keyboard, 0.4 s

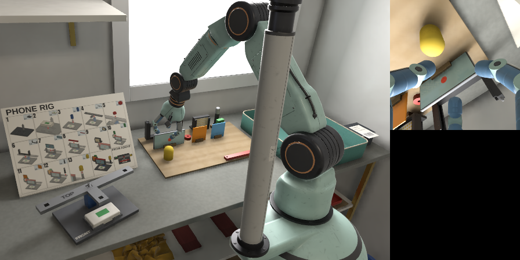R -61 636 1134, -22 95 24, -74 -32 59, 51, tips 0 -33 147, 29 17 146, -29 17 147. Base. Camera 772, 4 48 88, 100 -8 0

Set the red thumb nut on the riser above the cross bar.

> d51 f3 w78 k5 e12 l2
